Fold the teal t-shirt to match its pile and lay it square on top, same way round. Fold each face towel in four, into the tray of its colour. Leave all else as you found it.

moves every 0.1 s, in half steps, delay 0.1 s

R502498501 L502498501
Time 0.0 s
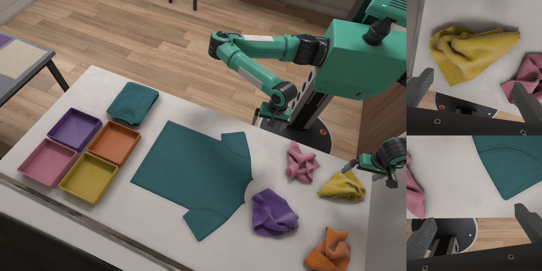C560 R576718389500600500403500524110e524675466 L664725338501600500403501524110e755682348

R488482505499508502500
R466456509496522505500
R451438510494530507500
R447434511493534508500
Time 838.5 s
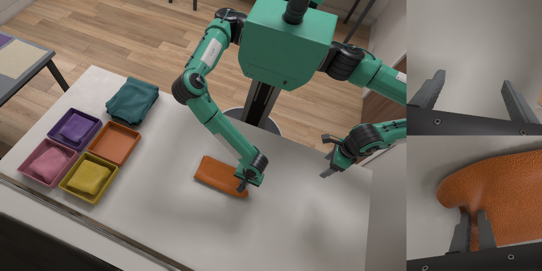C560 R553757340494600502409494541010e493656389 L624713341488599497548509587079e720660369

R499466504505500512500
R499466504505502512500
R494466505503502509500
R490470505503500505497e508476500
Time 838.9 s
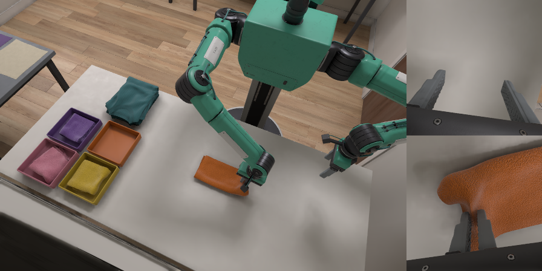C560 R553751340487599505410486541010e496651389 L624713341488599497548509587079e720660369

R486470506503500503500e499478504
R487470509501500502500
R487470509501500504500
R486470506
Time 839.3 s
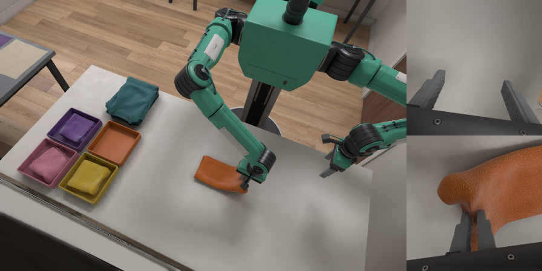C560 R550746342485599506410484541009e495646390 L624713341488599497548509587079e720660369

R483472508499500498500
R478476512497500491500
R473478515495498488500
R473478515495498488500
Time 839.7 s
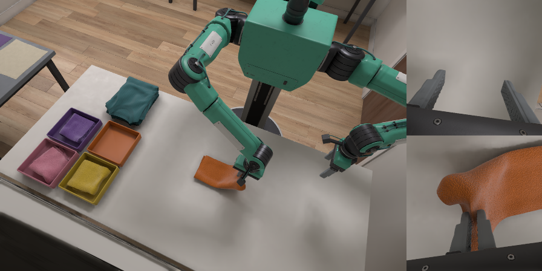C560 R546741343490599504409489541009e487643394 L624713341488599497548509587079e720660369

R475478513495500488500
R476480512495500488500
R473486513494500486500
R471492514494500484500
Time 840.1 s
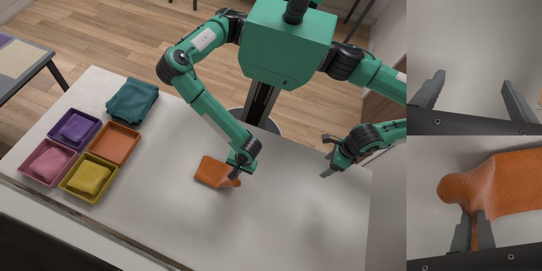C560 R541737345499600500409499540009e477641400 L624713341488599497548509587079e720660369

R468496516492500483500
R469496514492500483500
R471496514491500481500
R471496514491500481500
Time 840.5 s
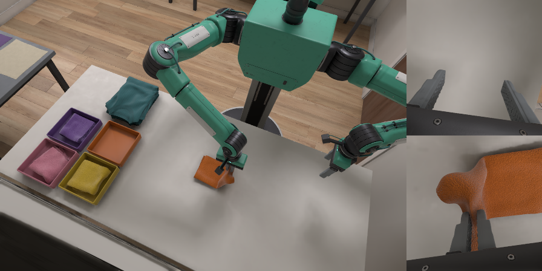C560 R534736348513599494409514540009e465643408 L624713341488599497548509587079e720660369

R471502514492500483500e453516538
R473510513492500483500e458522536
R475514513493500481500e458528537
R473514513493500481500
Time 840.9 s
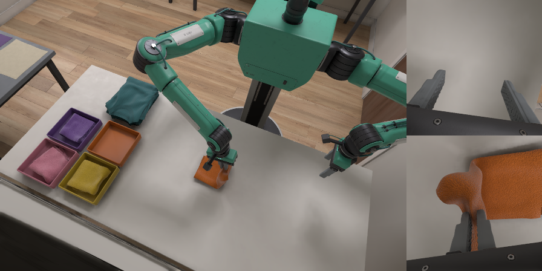C560 R528738351525596489412528539009e455647416 L624713341488599497548509587079e720660369

R473512513491500483500
R477512514492500483500
R485506510495500488500
R494502505
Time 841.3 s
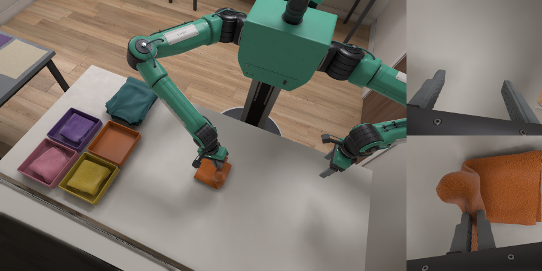C560 R524740353534593485415538537009e448653424 L624713341488599497548509587079e720660369

hold
hold
hold
R492508506497500495500
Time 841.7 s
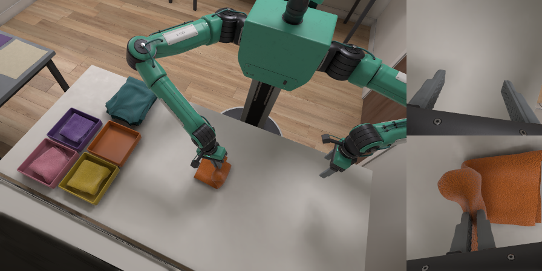C560 R525740352534593485415538537009e448653424 L624713341488599497548509587079e720660369

R487516509495500490500
R485522510495500488500
R485520508495500488500
R485520508495500488500
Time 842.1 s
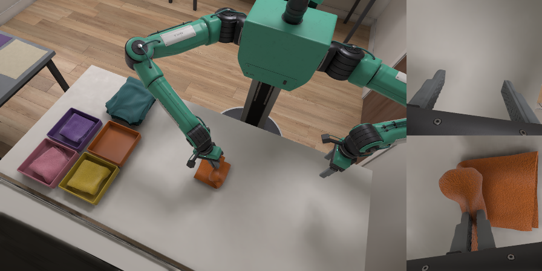C560 R522745354541589482418545536008e444659429 L624713341488599497548509587079e720660369

R487520509493500488500
R489518507495500490500
R492516506496500493500
R493514504496500493500
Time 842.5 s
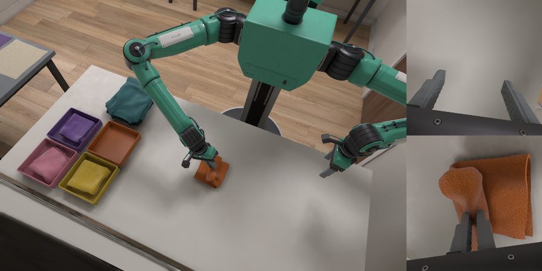C560 R520749355548585479422552534008e441664434 L624713341488599497548509587079e720660369

R493516504496500493500
R492516506496500493500
R494514507496500493500
hold
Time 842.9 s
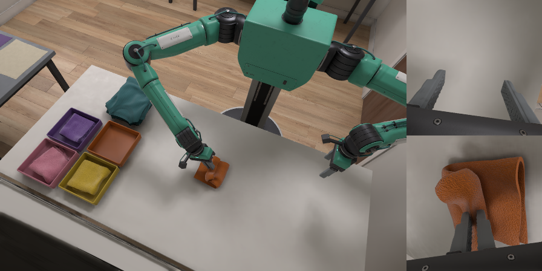C560 R518752355552582477425557533008e440669437 L624713341488599497548509587079e720660369

R499502502499500498500
hold
hold
hold
